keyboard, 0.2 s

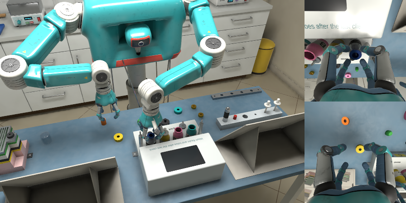R -202 708 751, 0 100 1, 86 0 -51, 58, tips 0 -36 123, 36 0 123, 0 36 123, -36 0 123. L -19 716 636, -2 100 0, -51 -1 -86, 38, tips 0 26 122, 26 0 123, 0 -25 122, -26 0 122. Base. Camera 838, -1 65 76, 100 2 0

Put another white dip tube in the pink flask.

L> r13 z4 index 1 0 0 middle 0 -1 0 ring -1 0 0
